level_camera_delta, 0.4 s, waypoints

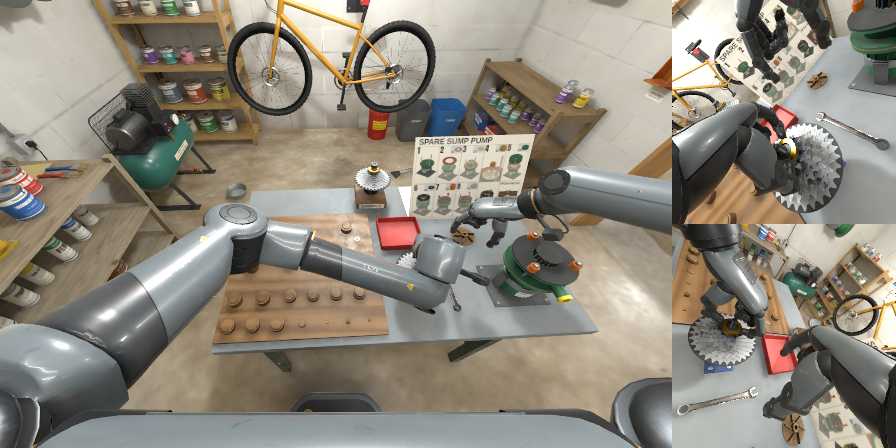R 357 499 378, 1 100 0, -80 1 61, 50, tips 16 1 124, 28 91 125, 6 44 75, -13 40 66. L 234 560 323, 0 100 1, -31 1 -95, 20, tips 19 -20 108, 26 -69 108, 6 -44 71, -13 -41 63. Base. Head 0 50. Camera 707, 0 77 64, 100 0 0

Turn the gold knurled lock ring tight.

R500501501500500500499t500501500i500500500m500500500r500500500 L501502502500536500485t499496498i500504499m500500500r500501501 B500500500 E500500
